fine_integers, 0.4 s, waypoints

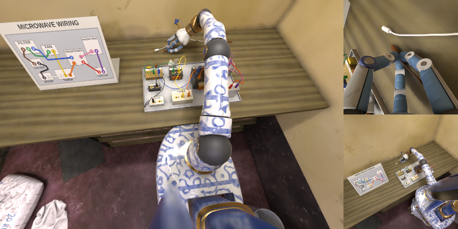R 708 72 869, 4 72 -70, 8 -70 -71, 0, tips 0 -12 147, 6 2 149, -5 1 149. Base. Head -7 66. Camera -1 144 1455, 41 -5 -91, -12 -99 0
70843,7168,86864,-23403,-742,-928,0,0,-1158,14653,582,171,14888,-520,117,14874,0,0,0,-1205,11494

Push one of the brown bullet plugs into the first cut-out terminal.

70698,7231,90101,-23460,-1022,-1158,0,0,-549,14370,-748,-478,14121,722,-395,14132,-10,3,1,-1205,11488
